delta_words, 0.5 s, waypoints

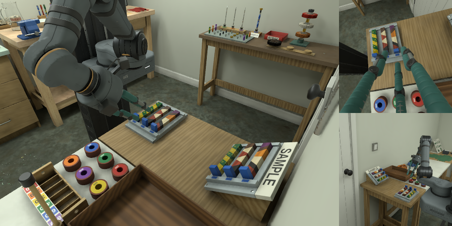R -99 384 538, 45 74 50, 89 -36 -28, 40. Base. Camera 531, -1 59 80, 100 1 0

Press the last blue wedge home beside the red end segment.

done
